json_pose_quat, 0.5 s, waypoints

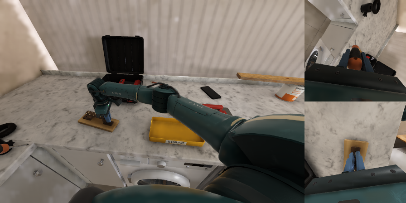R 579 -20 58, 1 1 -100, -90 43 0, 8. L 420 272 247, 64 0 -77, 76 -10 64, 32. Base. Head -28 39. Camera 105 -40 521, 68 -36 -64, -47 -88 0
{"right": {"position": [0.579, -0.020, 0.058], "rotation": [0.007, -0.536, 0.844, 0.004], "gripper": 0.008}, "left": {"position": [0.420, 0.272, 0.247], "rotation": [0.231, 0.696, 0.631, 0.253], "gripper": 0.032}, "base": [0.000, 0.000, 0.000], "head": [-0.490, 0.689]}

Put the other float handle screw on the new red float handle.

{"right": {"position": [0.562, -0.065, 0.113], "gripper": 0.000}, "left": {"position": [0.420, 0.272, 0.248], "rotation": [0.231, 0.696, 0.631, 0.254], "gripper": 0.000}}
